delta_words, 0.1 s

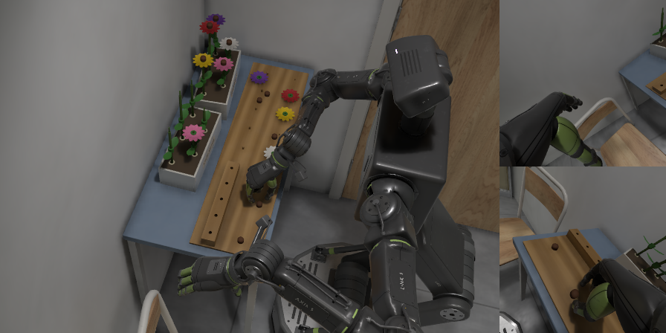R 107 1453 985, 3 99 -10, -96 0 -27, 17, tips 15 24 124, 15 69 126, 6 43 74, -10 40 66, -21 39 59. L -21 1183 567, 0 100 0, 97 0 -25, 96, tips 15 12 123, 21 -106 124, 4 -106 125, -13 -107 122, -28 -104 102. Base. Camera 2254, 4 80 60, 100 -5 0

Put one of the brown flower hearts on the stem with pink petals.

R left 1 down 16 near 3 close 8t500506500i500493500m500500500r500500501l500500500 L right 0 B500500500
